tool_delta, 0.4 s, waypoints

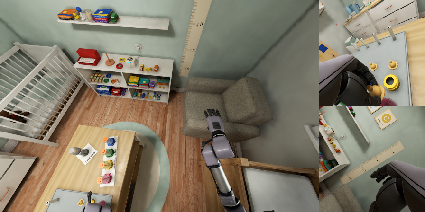R 315 637 248, 30 82 49, -19 -45 87, 96, tips 15 -12 123, 26 105 124, 5 106 125, -16 106 122, -40 102 103. L -432 897 -245, 0 100 0, 85 0 52, 19, tips 15 -29 124, 22 -63 125, 5 -62 125, -12 -43 56, -28 -40 51. Base. Camera 1800, 0 87 49, 100 0 0

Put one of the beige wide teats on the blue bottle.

R500500500 L641539468500500500485t501488497i499507498m500506498r500501500l500500500 B500500500
